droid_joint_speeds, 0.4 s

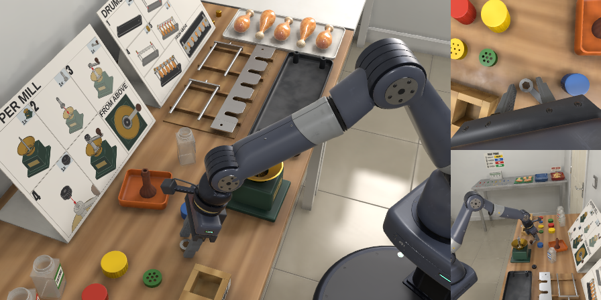R joints 29 46 71 1 42 -1, 590 -297 18, 31 -17 -93, -48 -88 0, 44. Torso joints 440. Camera 975 278 976, -46 -54 -70, -76 64 0

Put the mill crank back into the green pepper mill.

[0.00, 0.00, -0.01, 0.01, 0.01, -0.02, 1.00, 0.000]
